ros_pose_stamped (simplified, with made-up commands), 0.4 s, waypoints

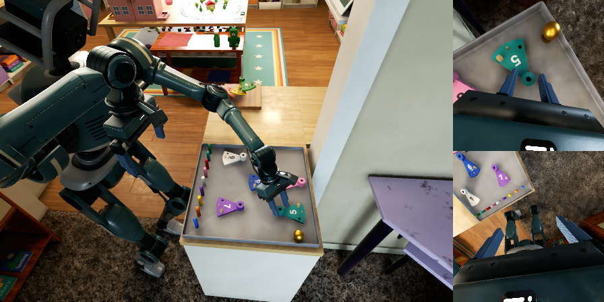R 332 -120 390, 0 0 -100, 0 -100 0, 110. L 654 45 34, 42 -25 -87, -50 -86 1, 42. Base. Camera 658 -411 801, -27 62 -74, 94 35 -4
right_pose: {position: {x: 0.3318, y: -0.1200, z: 0.3900}, orientation: {x: -1.000, y: 0.000, z: 0.000, w: 0.000}}
right_gripper: {position: 0.1100}
left_pose: {position: {x: 0.6542, y: 0.0447, z: 0.0342}, orientation: {x: 0.934, y: -0.251, z: 0.246, w: 0.069}}
left_gripper: {position: 0.0418}
base: {forward: 0.0000, left: 0.0000, turn_left: 0.000}

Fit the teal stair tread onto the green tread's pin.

right_pose: {position: {x: 0.3317, y: -0.1199, z: 0.3901}, orientation: {x: -1.000, y: 0.000, z: 0.000, w: 0.000}}
left_pose: {position: {x: 0.6555, y: 0.0431, z: 0.0308}, orientation: {x: 0.933, y: -0.252, z: 0.247, w: 0.069}}
left_gripper: {position: 0.0018}
base: {forward: 0.0001, left: -0.0002, turn_left: 0.000}
